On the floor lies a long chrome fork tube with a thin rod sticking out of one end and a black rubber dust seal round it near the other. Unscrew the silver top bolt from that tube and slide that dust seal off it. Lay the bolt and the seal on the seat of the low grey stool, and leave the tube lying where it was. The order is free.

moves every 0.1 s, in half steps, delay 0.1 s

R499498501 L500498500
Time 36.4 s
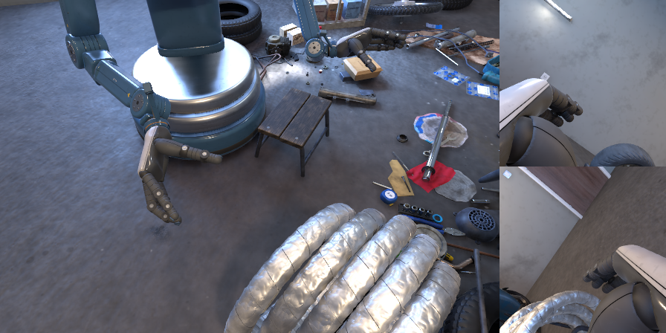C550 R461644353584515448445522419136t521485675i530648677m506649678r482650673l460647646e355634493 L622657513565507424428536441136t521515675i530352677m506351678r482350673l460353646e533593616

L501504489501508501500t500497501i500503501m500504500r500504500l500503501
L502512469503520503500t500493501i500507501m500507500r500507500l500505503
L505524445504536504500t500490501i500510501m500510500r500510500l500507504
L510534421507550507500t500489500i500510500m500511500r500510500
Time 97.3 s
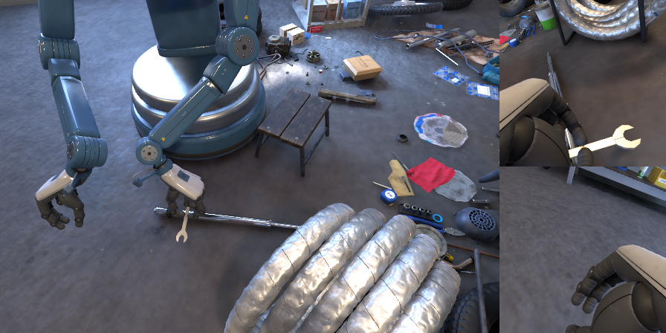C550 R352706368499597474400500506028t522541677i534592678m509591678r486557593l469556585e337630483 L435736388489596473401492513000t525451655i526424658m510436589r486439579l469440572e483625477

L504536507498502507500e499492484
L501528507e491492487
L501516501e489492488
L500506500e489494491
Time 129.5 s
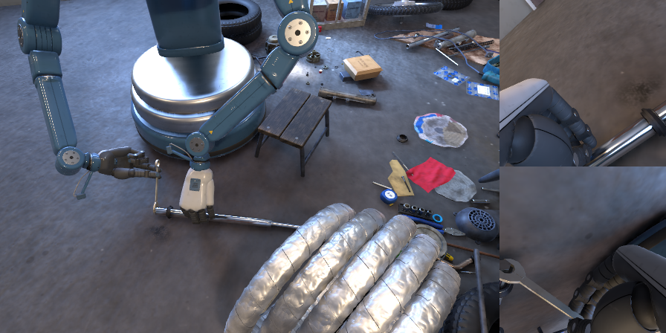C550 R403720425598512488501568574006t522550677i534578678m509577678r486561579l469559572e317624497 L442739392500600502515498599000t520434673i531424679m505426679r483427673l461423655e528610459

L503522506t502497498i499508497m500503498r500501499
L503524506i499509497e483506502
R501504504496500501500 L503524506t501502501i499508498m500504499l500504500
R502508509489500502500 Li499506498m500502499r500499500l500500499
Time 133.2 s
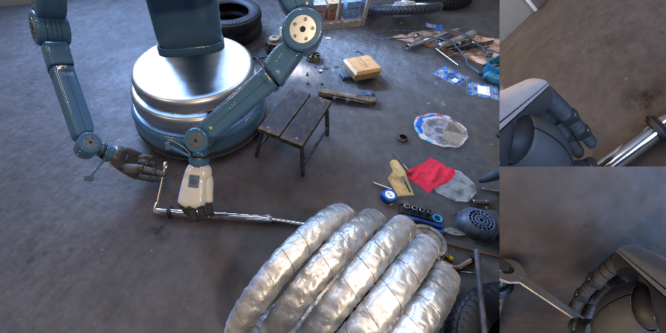C550 R404733433598513483494593537006t522551677i534579679m508578678r486561579l469559572e318625516 L442733391500600502515498599010t519456675i531424679m505426678r483426672l461423655e531606457

Lt501496500i499501499
R500496500501500499500 L494498503t501496500i500489501m501491499r500491500l500492500
R500490494507500499500 L481500509498498504500t501500500i500492499m501488499l500493499
R500484492513500499500 L469502517500496508500i500491500r500490500l500492500
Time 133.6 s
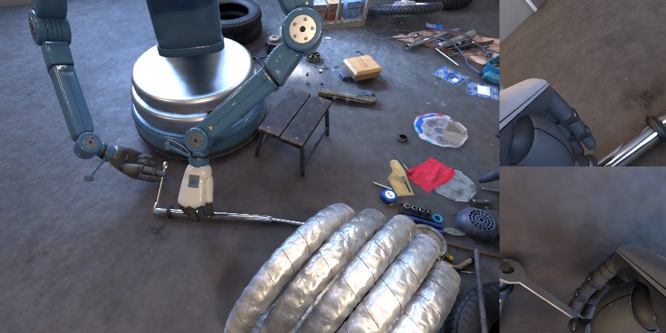C550 R404733433598512483495593537006t522551677i534579679m508578678r486561579l469559572e318625516 L442733391500600502515498599007t520452676i530424679m505425678r483425672l461421655e531606457

R499482490514500498500 L459504523500494508500t501501501i499497499l500494500
R499482490514500498500t504528490 L456502523498492510500
R499480487514500498500 L462504521498494510500e481518514
R499480487514500498500 L477502513498496507500
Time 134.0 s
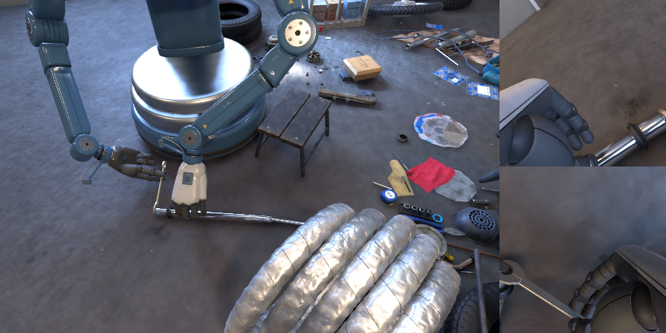C550 R404730431598513484496588546006t522551677i534579679m508578678r486561579l469559572e317625512 L433734395494600501511499599017t521453677i530415678m506414677r483415672l461412655e528611461

R498482489514500498500 L487500506
R499486490514500498500
R500490494
R501496499501498499500
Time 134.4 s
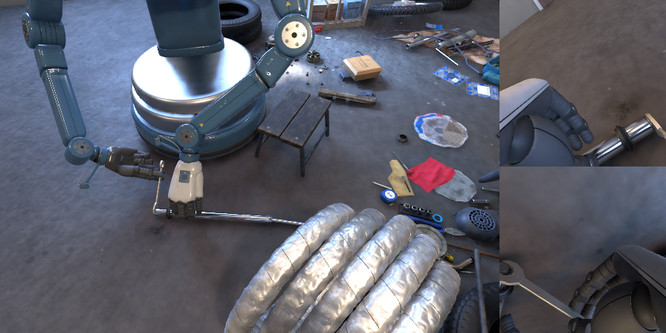C550 R404726429598514485497583556006t522551677i534579679m508578678r486561579l469559572e316624507 L430734397491600501509500600017t521452677i530415678m506414677r483415672l461411655e526612462

hold
hold
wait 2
R501496499
hold
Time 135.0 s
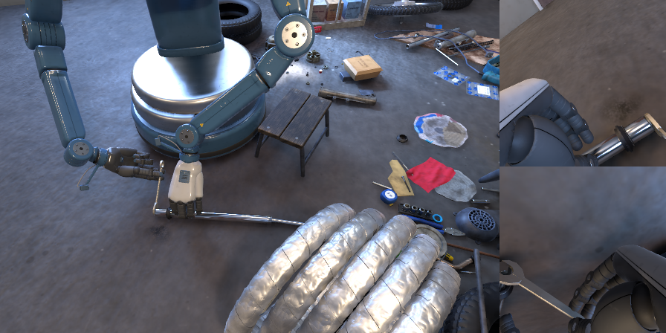C550 R404726429598513486497582557006t522551677i534579679m508578678r486561579l469559572e316625507 L430734397491600501509500600017t521452677i530415678m506414677r483415672l461411655e526612462

hold
hold
R498490491507500499500
R497482481514498498500 L500498497
R494478473520498498500 L500498494
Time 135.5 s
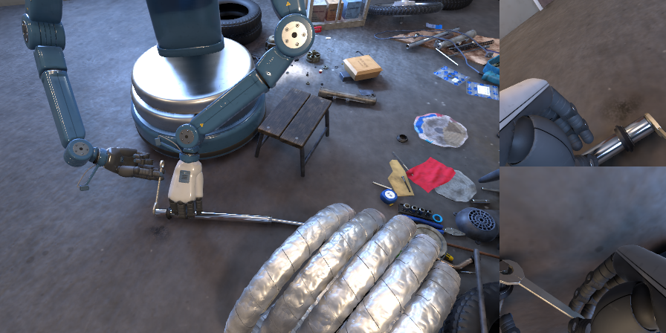C550 R404725428598513486497581558006t522551677i534579679m508578678r486561579l469559572e316625506 L430734397491600501509500600017t521452677i530415678m506414677r483415672l461411655e526612462

R494480473521496497500 L499498493
R494480473521496497500 L499496496
R494480473521496497500 L499498496
R493482471523496498500 L502498496
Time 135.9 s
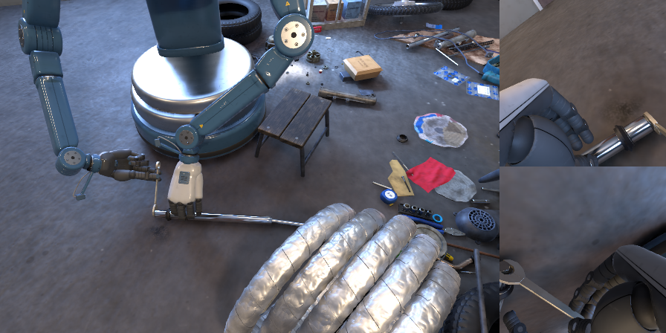C550 R403721423599513490498571570006t521551677i533579679m508578678r486561579l469559572e318624496 L430734396491600501510500600017t521452677i530415678m506414677r483415672l461411655e526612462

R495482470523496498500 L500498494
R495482470521498497500
R495484470521498497500 L499498496
R493486468521496497500 L500498494
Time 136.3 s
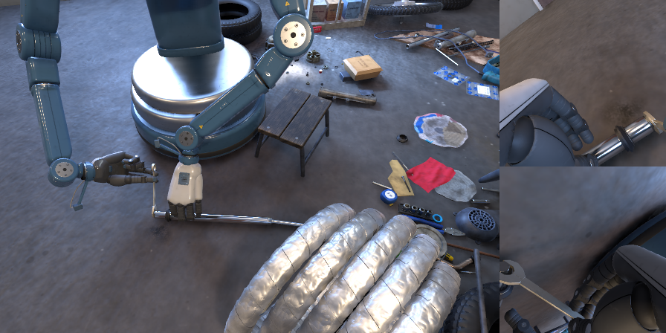C550 R402717417599513494498559581006t521551677i533579679m508578678r486561579l469559572e322624485 L430734395491600501510500600017t521452677i530415678m506414677r483415672l461411655e525612461

R495488467521496497500 L500498494
R495490467523496498500 L502498496
R493490468523498498500 L499498496
R493492466521498497500 L499498496
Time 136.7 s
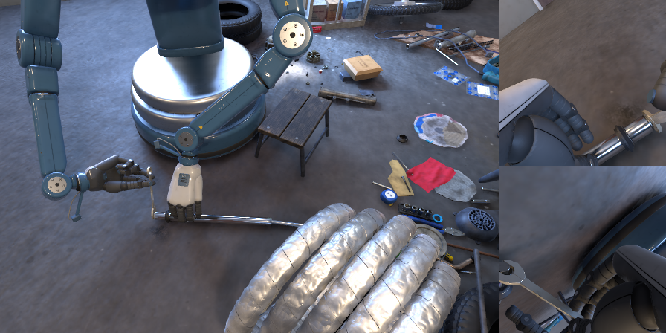C550 R401715411599511498497544590006t521551677i533579679m508578678r486561579l469559572e328623472 L430734394491600501509500600017t521452677i530415678m506414677r483415672l461411655e525612461

R495494470520496498500 L499498496
R497496479513498499500
hold
hold
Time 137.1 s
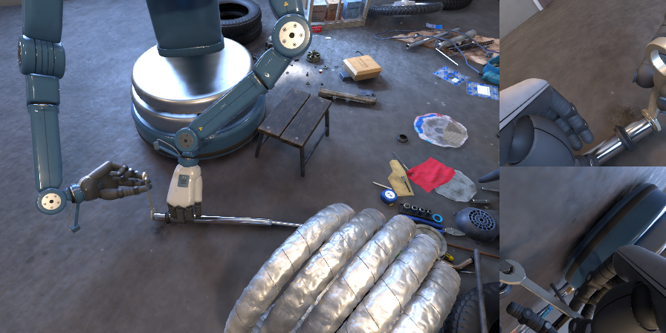C550 R400713405600508501497532595006t521551677i533579679m508578678r486561579l469559572e338620458 L430734393491600501509500600017t521452677i530415678m506414677r483415672l461411655e524612460

hold
L497512500500496500500
L493528498500494500500
L494530500e470514505
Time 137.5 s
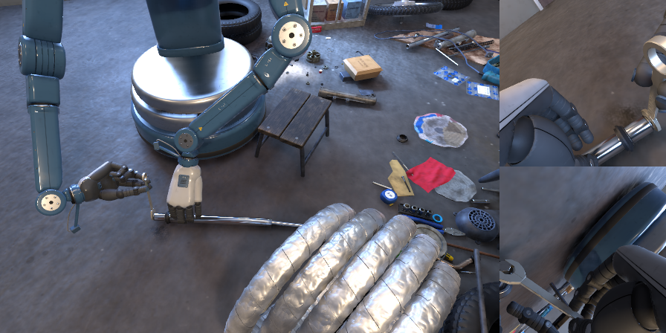C550 R400713405600508501497531595006t521551677i533579679m508578678r486561579l469559572e338620458 L430735392491600500508500600017t521452677i530415678m506414677r483415672l461411655e523612461

L497522500e477508502
L503516500m500501500
L500514503
L500514503
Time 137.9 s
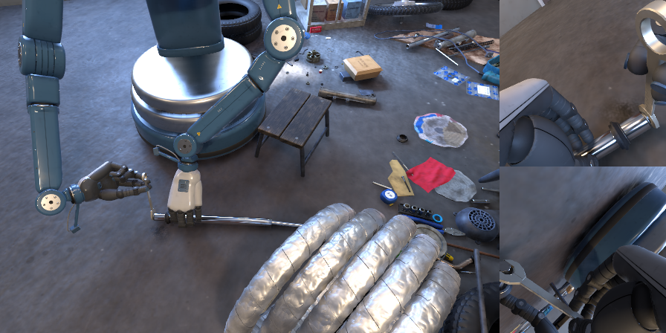C550 R400713405600509501497531595006t521551677i533579679m508578678r486561579l469559572e338620458 L429740392491600500507500600019t521454677i530414678m506413678r483415672l461411655e519614462

L501514504t500497499i500502499m500502500
L501512504t500495499m500503500
Lt500493498i500504499m500504500
Lm500505499
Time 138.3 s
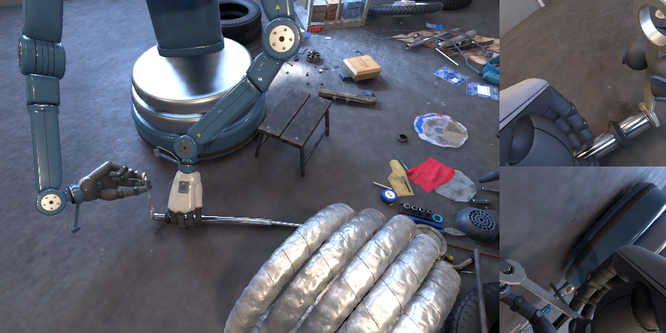C550 R400713405600508501497531595006t521551677i533579679m508578678r486561579l469559572e338620458 L429742392491600500507500600024t521457678i530412678m506412679r483413673l461411655e517615462

Lt501491498i500505499r499501500
Lt501489497r500501500l500502500
Lt502481495i499509497m500507497r500502499l500505500
Lt503471491i499514495m500509496r501504499l500505500
Lt503468490i499516495m500510496
hold
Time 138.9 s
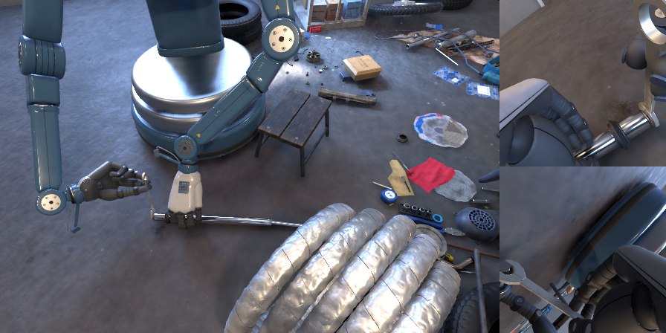C550 R400713405600508501497531595006t521551677i533579679m508578678r486561579l469559572e338620458 L429742392491600500507501600022t521456677i530413678m505413679r482413673l461416655e517615462

Lt503469490m501510496
L501508501r500505498
L501510501
L501512504
L501514504
